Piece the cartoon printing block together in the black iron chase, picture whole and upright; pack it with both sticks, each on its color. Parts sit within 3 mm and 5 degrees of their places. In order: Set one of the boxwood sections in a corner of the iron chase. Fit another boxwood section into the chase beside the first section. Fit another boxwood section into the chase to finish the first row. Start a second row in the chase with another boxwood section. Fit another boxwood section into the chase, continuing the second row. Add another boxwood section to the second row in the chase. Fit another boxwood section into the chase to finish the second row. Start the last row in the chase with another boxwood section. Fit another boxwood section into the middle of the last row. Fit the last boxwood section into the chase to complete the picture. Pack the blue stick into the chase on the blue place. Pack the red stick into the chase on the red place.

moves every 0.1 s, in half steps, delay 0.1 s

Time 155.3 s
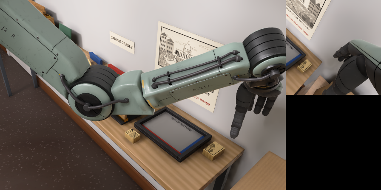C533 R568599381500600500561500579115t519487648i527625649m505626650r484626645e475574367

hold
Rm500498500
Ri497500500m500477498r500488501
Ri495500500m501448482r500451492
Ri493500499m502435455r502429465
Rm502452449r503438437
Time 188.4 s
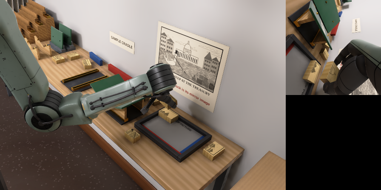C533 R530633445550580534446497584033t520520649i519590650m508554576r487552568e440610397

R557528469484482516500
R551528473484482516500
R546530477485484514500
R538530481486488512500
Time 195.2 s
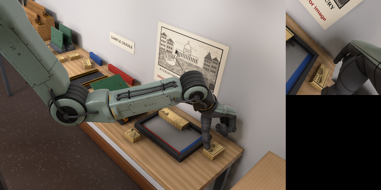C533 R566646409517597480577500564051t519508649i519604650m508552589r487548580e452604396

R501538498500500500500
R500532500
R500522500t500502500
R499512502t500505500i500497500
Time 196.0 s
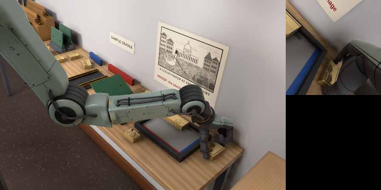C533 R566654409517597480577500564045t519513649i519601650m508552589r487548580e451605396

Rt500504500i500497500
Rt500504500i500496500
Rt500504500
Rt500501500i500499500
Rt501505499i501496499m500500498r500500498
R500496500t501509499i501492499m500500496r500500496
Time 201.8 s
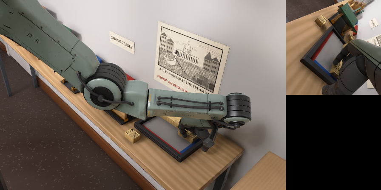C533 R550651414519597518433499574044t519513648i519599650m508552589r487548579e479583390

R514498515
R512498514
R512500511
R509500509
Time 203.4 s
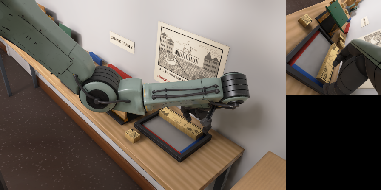C533 R550635423527594520440500580033t519520648i519591650m508552589r487548579e470592393

R471458548512518487500i500501500m500500501r500500501
R469456554512520487500
R461458561509524487500
R457460567508526486500
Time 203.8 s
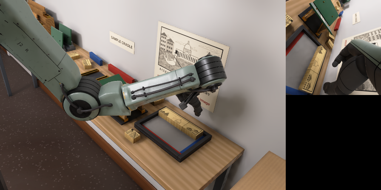C533 R543625434540589522452500588032t519521648i519591650m508552589r487548580e456601397

R447464580505530489500
R437470595504536495500
R432480601502540501500
R428488601500540507500
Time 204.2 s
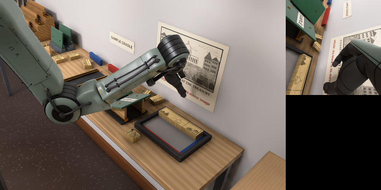C533 R531617453549586512476500597032t519521648i519592650m508552589r487548580e440609404

R426494597499540514500
R425498594502540518500
R423498590502540521500
R417498588504542525500
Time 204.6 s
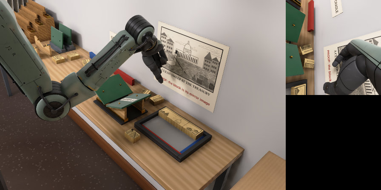C533 R515616473541591497508500600032t519521648i519592650m508552589r487548580e431611411

R414500586507542527500
R412506582509542529500
R411514576512544528500
R410528571515542528500
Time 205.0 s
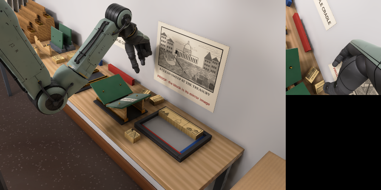C533 R495617492519598491539500592032t519521648i519592650m508552589r487548580e426611418

R411544562515540523500
R415560557514538518500
R421570549511534513500
R428576542507532507500
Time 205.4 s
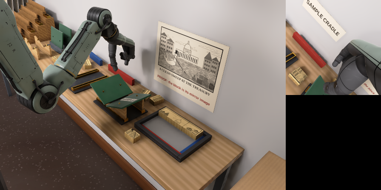C533 R475629505502600498565500576032t519521648i519592650m508552589r487548580e416613416

R442572532503526502500
R459558522503516500500
R477536511501508498500
R492514504
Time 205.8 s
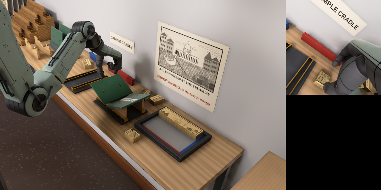C533 R463643512500600500577500564032t519521648i519592650m508552589r487548580e412614414

hold
R501500498
hold
R501508498
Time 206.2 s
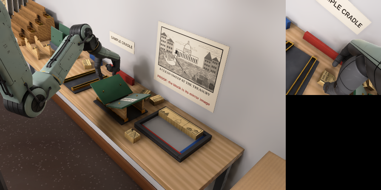C533 R463644512501600500577500564032t519521648i519592650m508552589r487548580e411614414

R505524496
R506536495
R505540496
R503536500
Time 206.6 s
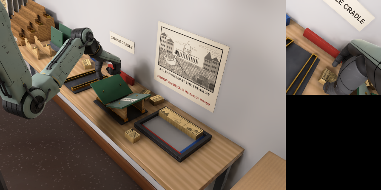C533 R464649511500600500577500564032t519521648i519592650m508552589r487548580e411614412

R500526500
R500516500t500503500i500497500
R500508500t500505500i500495500
R500504500i500495500
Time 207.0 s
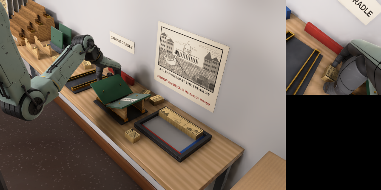C533 R464654511500600500577500564030t519522648i520591650m508552589r487548580e411615411

Rt500504500i500495500
Rt500503500i500495500
Rt500503500i500495500
Rt500503500i501495500
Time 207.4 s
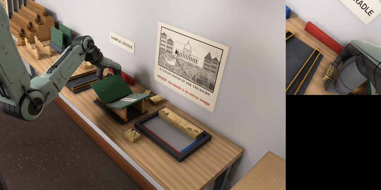C533 R464655511501600500577500564023t520527649i520585650m508552589r487548580e410615411

Rt500499500i500499500
Rt500503499i500496499r500500499
Rt500507499i500493499m500500497r500500497
Rt501511498i501490498m500500496r500500496
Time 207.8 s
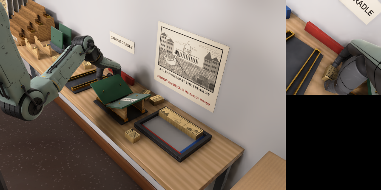C533 R464655511501600500577500564021t519527648i520583650m508552589r487548579e410615411

R500490500
R500472500t501511498i502489498m500500496r500500496
R500450500m500500496
R500434500m500500496r500500497
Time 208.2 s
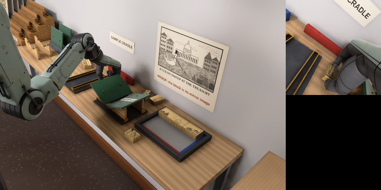C533 R464649511501600500577500564020t520528648i520582650m508553583r487548574e411614412

R500424500m500500496r500501497
R500420500499500502500
R501422498499502502500m500500496r500501497
R506424495500506503500
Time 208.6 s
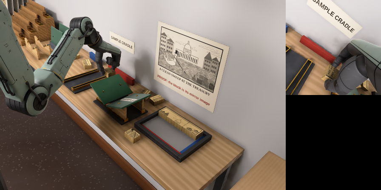C533 R464632511500600500578500563020t520528648i521582650m508553579r487549571e413613417

R521438481502516504500m500501497r500501497
R541456460503530507500
R559476439504546508500
R575490423505558506500m500501499r499502499
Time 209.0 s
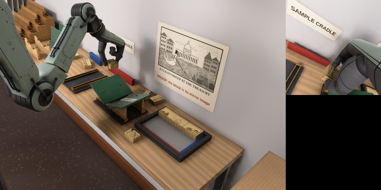C533 R472622503496600504590502544021t520528648i521582650m508554576r487550568e417612420

R582502414503562502500
R586508411500562500500
R586510411497562498500
R586510411495560496500
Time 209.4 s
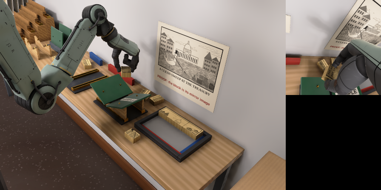C533 R490623484497600507600503499021t520528648i521582650m508554575r486552567e420612417

R586508411495560496500
R585510413492558497500
R583516412491556499500
R579528414493554500500
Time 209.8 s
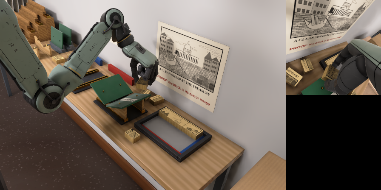C533 R509625464501600504590501457021t520528648i521582650m508554575r486552567e427611418

R571544418493550500500
R561558428493544500500
R548562441496534499500
R534554460497522500500
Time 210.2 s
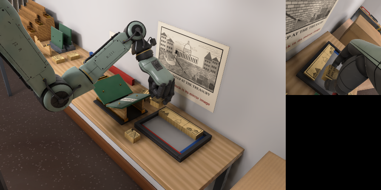C533 R522636448500600501571500430021t520528648i521582650m508554575r486552567e433609418

R518538478497512500500t502511498
R506518492
hold
hold
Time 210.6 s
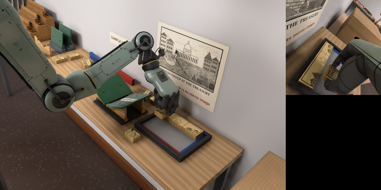C533 R525641445500600499567500426021t520528648i521582650m508554575r486552567e434609417

hold
R500514500
R500528500500498500500
R500536500
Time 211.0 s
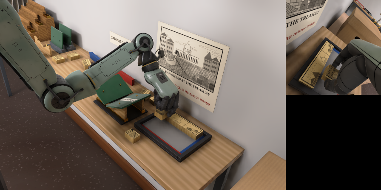C533 R525645445500600499568500427021t520528648i521582650m508554575r486552567e433609417

R500538500
R500532500
R502522501
R503512502
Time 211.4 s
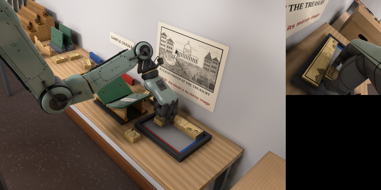C533 R525651446500600499568500427021t520528648i521582650m508554575r486552567e432610416

R503506502t501508499i500493498
R503504502t500503500i500497500
Rt500499500i500501500
hold
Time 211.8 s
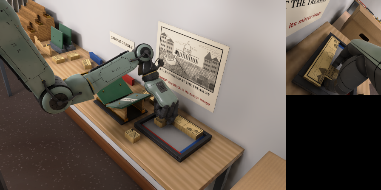C533 R525653446500600499568500427022t520527649i520583651m508554575r486552567e433610416

Rt501499500i501501500
Ri500501500
Rt500498500i500502500
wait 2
Ri500502500m500499506r500498505
Rt499501500m500497509r501497508
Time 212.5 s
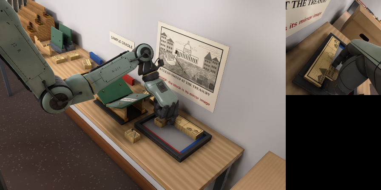C533 R525653446500600499568500427026t520524649i520586650m508554576r486552568e433610416

Ri499501500m500499510r501497508
R498500499502500501500m500500507r500499506
R501496496510500510500m500501505r500499505
R504492495520500520500
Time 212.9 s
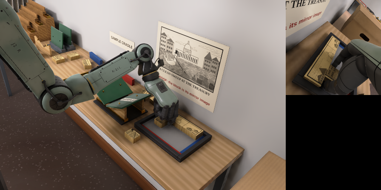C533 R525652446497600503568504427025t519525649i519587650m508553587r486549577e433609416

R505490496527500524500m500500502
R504490498529500525500
R496492505522500521500m500500501
R489494515513500512500
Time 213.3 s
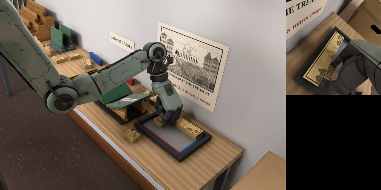C533 R525650446480595522565530430025t519525649i519587650m508552589r487548579e440608414

R484498518
R484500518
R488502513
R493500507
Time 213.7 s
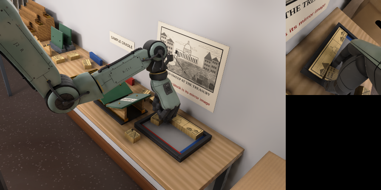C533 R522650450478595524565532431025t519525649i519587650m508552589r487548579e439608415

R498500503
Ri500498499
hold
hold
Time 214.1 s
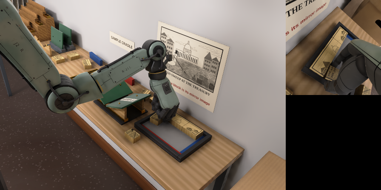C533 R522650451478595524564532431026t519525649i519588650m508553589r487548579e439608415

hold
R501492498i500497500
R504484495
R503478492
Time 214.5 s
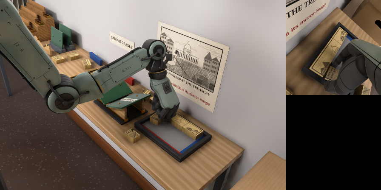C533 R522648450478595524565532431025t519525649i519586650m508553589r487548579e439608415

R498474489497500498500i500499500
R493478475488500489500i500501500
R486486461480500480500
R483506451473500476500
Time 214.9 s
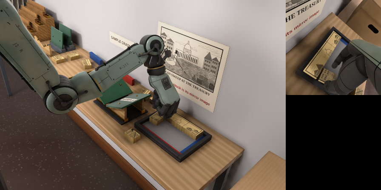C533 R521644444485598516567522429025t519525649i520586650m508553589r487548579e435609413

R483524448471500475500
R488532462480500480500
R494530478488500489500
R497526490
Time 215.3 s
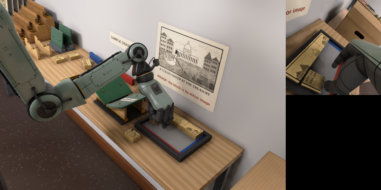C533 R519650435500600501568501427025t519525649i520586650m508553589r487548579e425613409

R498522499
R502510504
R507502507
R509500509
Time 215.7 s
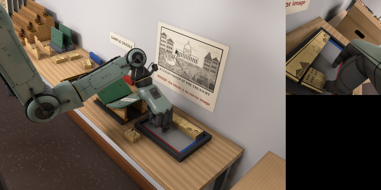C533 R520653436500600500568500427025t519525649i520586650m508553589r487548579e425613409

R507500507
hold
hold
Rt503501500
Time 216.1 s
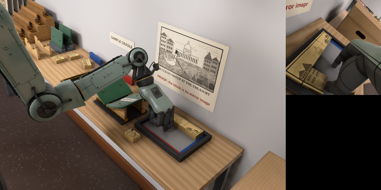C533 R520653437500600500568500427026t517525649i520586650m508553589r487548579e426612410

hold
Rt504501500
R498494496
R493488493
R496482495
R504476498
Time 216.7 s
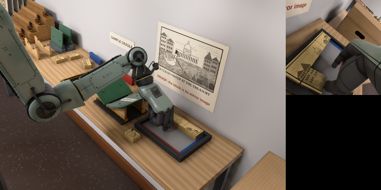C533 R520651436500600500568500427025t521525649i520586650m508553589r487548579e425613409

R518472503t499500500
R531474505
R541490505
R541510505t499500500
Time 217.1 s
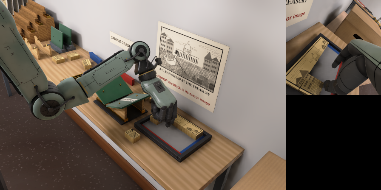C533 R524645436500600500568500427025t520526649i520586650m508553589r487548579e431611412

R529520504
R515522503
R504520501
R500518500
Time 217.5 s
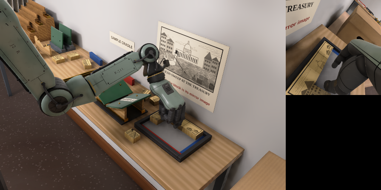C533 R530650437499600500568500427025t520526649i520586650m508553589r487548579e434610413

R498510503
R494504505
R494500505
R494500505
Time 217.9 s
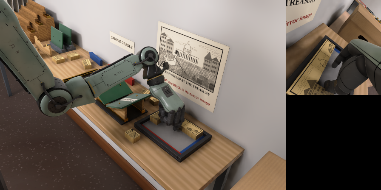C533 R529652438500600500568500427024t520527648i520586650m508553589r487548579e433610413

hold
Rt499496500
Rt499495501
Rt499494501
hold
R502496497t499493501
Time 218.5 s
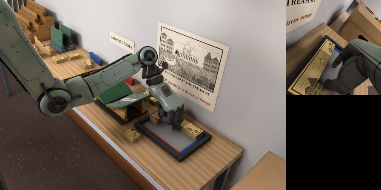C533 R529652438500600500568500427022t520529648i520586650m508553589r487548579e433610413

R506488495t499492501i500501500
R503474500500498500500t499489500i500504500
R495460506500494500500t500487499i500508500
R482442522499488502500t500486499i500509500
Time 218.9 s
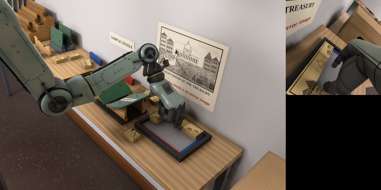C533 R529646438500600500570500428034t519518649i520590650m508553589r487548579e434610413

R469428537497480500500t500488499
R456420554496468502500t500494500
R445420566495462504500t501504500
R440422573495458504500t501507501
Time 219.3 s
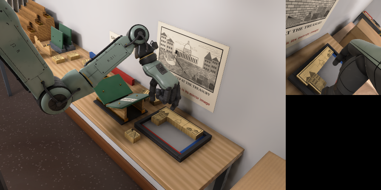C533 R520629449499600497584499445047t519509648i520596650m508553589r487548579e431610417

R437426578496454505500t500507500
R434432581496452505500
R429438585495452504500
R426450589494450501500
